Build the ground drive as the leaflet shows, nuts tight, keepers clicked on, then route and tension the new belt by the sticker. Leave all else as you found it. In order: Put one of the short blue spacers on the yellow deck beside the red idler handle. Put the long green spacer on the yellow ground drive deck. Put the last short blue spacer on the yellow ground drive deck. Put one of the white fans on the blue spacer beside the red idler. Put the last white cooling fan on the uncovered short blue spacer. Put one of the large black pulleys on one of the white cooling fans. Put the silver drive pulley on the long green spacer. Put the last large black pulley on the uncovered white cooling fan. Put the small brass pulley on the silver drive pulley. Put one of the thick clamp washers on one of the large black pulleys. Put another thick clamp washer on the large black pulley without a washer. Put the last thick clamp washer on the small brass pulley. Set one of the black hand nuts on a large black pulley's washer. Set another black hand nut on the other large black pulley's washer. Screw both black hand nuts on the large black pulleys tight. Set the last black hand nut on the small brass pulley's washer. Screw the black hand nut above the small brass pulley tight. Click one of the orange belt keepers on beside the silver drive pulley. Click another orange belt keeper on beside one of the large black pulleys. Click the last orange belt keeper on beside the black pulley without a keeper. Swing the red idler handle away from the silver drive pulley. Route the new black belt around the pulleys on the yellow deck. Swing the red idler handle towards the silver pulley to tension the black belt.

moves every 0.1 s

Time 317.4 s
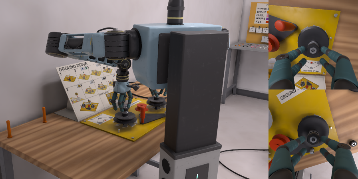C518 R536627627500600500582500557038t519472631i519527631m481526631r481473631e610555618 L485627572500600500453500412038t519527631i519472631m481473631r481526631e420548540

R507499507500433500500 L497500488500434500500r500501500
R506499509500428500500 L499500488500429500500
R504499510500427500500 L501500488500428500500
R502499511500426500500e497494502 L504500489501428500500
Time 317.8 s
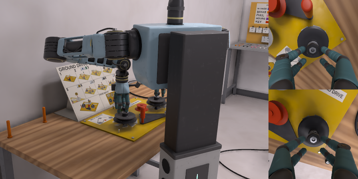C518 R538627630500600500513500599038t519472631i519527631m481527631r481473631e611553618 L485627568500600500533500406038t519527631i519472631m481473631r481527631e419552536

R499500511500426500500e496494502 L506499489501428500500e500512495
R497500510500426500500e493495503 L508500491501427500500e501513497
R494499509500427500500e491496503 L510499493500427499500e503512500
R493499507500427500500e490497503 L512500495500427499500e505516502
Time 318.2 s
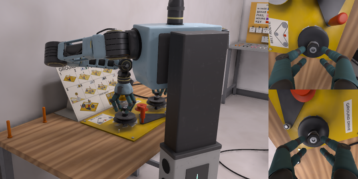C518 R537627634500600500432500573038t519472631i519527631m481527631r481473631e610551619 L487627566500600500593500464038t519527631i519472631m481473631r481527631e419557535

R491499506500426500500e488496504 L512500497500428500500
R489500504500426500500 L512500499500428500500
R489500501500426500500 L511500502500427500500
R489499498500427500500 L510500504501427500500
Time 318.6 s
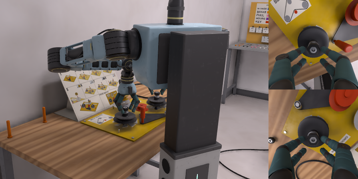C518 R534627635500600500400500495038t519472631i519527631m481527631r481473631e606550621 L491627566500600500588500547038t519527631i519472631m481473631r481527631e421563536

R489499495500427500500e488497503 L509500506501427500500
R490499493500426500500e488496503 L508500508501428500500
R491499492500426500500e492497502 L505500509500428500500
R493499490500426500500e492496502 L503499510500427500500
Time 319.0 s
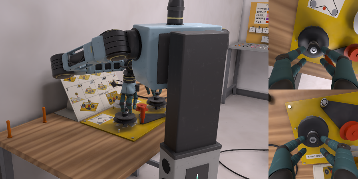C518 R530627633500600500440500420038t519472631i519527631m481527631r481473631e602549621 L494627569500600500522500597038t519527631i519472631m481473631r481527631e424569537

R496500488500427500500e496497501 L500499510500427500500
R498500487500427500500e496496501 L498500510501427500500
R501499488500427500500e501498500 L496500509501428500500
R503499488500426500500e502496500 L494500508501428500500
